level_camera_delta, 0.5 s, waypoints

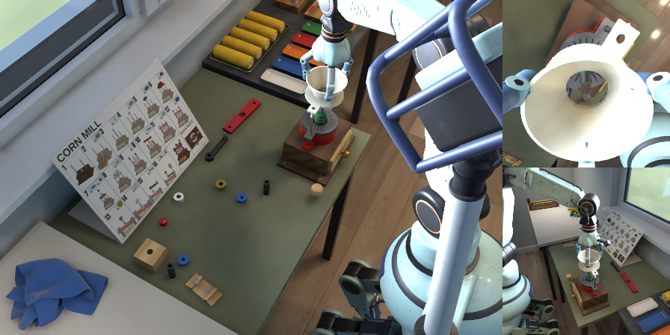R 198 914 1013, 0 100 0, 87 0 -50, 88, tips 0 -55 147, 44 26 146, -44 26 147. Base. Camera 1190, 0 78 62, 100 0 0

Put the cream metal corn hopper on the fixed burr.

R499507501500499499485t500508500i487493498m513493499 B500500500
